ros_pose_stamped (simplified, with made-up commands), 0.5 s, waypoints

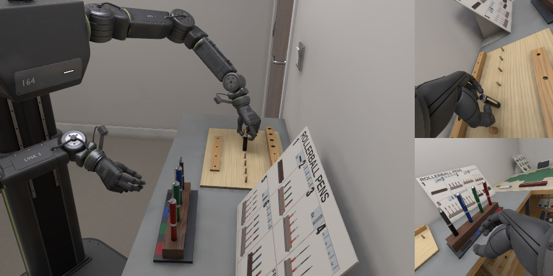R 382 50 73, 49 69 -53, 81 -58 0, 26, tips 13 20 104, 20 58 105, 5 59 105, -8 34 55, -18 33 50. L 479 473 59, -1 0 -100, -95 32 1, 15, tips 14 -20 90, 14 -59 91, 5 -36 62, -8 -34 55, -18 -33 50. Base. Camera 977 -480 616, -51 73 -46, 81 58 2
right_pose: {position: {x: 0.3820, y: 0.0498, z: 0.0727}, orientation: {x: -0.778, y: -0.399, z: -0.430, w: 0.223}}
right_gripper: {position: 0.0259}
right_thumb: {thumb_x: 0.0127, thumb_y: 0.0201, thumb_z: 0.1042}
right_index: {index_x: 0.0201, index_y: 0.0584, index_z: 0.1052}
right_middle: {middle_x: 0.0052, middle_y: 0.0588, middle_z: 0.1054}
right_ring: {ring_x: -0.0084, ring_y: 0.0340, ring_z: 0.0554}
right_little: {little_x: -0.0182, little_y: 0.0326, little_z: 0.0504}
left_pose: {position: {x: 0.4788, y: 0.4732, z: 0.0591}, orientation: {x: 0.581, y: -0.814, z: -0.001, w: 0.004}}
left_gripper: {position: 0.0149}
left_thumb: {thumb_x: 0.0142, thumb_y: -0.0201, thumb_z: 0.0904}
left_index: {index_x: 0.0142, index_y: -0.0589, index_z: 0.0912}
left_middle: {middle_x: 0.0048, middle_y: -0.0363, middle_z: 0.0620}
left_ring: {ring_x: -0.0081, ring_y: -0.0336, ring_z: 0.0552}
left_little: {little_x: -0.0177, little_y: -0.0327, little_z: 0.0501}
base: {forward: 0.0000, left: 0.0000, turn_left: 0.000}

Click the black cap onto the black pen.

right_pose: {position: {x: 0.3818, y: 0.0495, z: 0.0726}, orientation: {x: -0.780, y: -0.393, z: -0.434, w: 0.221}}
right_gripper: {position: 0.0267}
right_thumb: {thumb_x: 0.0126, thumb_y: 0.0203, thumb_z: 0.1042}
right_index: {index_x: 0.0201, index_y: 0.0587, index_z: 0.1052}
right_middle: {middle_x: 0.0047, middle_y: 0.0587, middle_z: 0.1053}
right_ring: {ring_x: -0.0086, ring_y: 0.0343, ring_z: 0.0542}
right_little: {little_x: -0.0177, little_y: 0.0330, little_z: 0.0501}
left_pose: {position: {x: 0.4788, y: 0.4732, z: 0.0585}, orientation: {x: 0.585, y: -0.811, z: -0.001, w: 0.002}}
left_gripper: {position: 0.0076}
left_thumb: {thumb_x: 0.0142, thumb_y: -0.0251, thumb_z: 0.0904}
left_index: {index_x: 0.0142, index_y: -0.0539, index_z: 0.0912}
left_middle: {middle_x: 0.0048, middle_y: -0.0363, middle_z: 0.0621}
left_ring: {ring_x: -0.0081, ring_y: -0.0337, ring_z: 0.0552}
left_little: {little_x: -0.0175, little_y: -0.0327, little_z: 0.0502}
base: {forward: 0.0001, left: 0.0000, turn_left: 0.000}
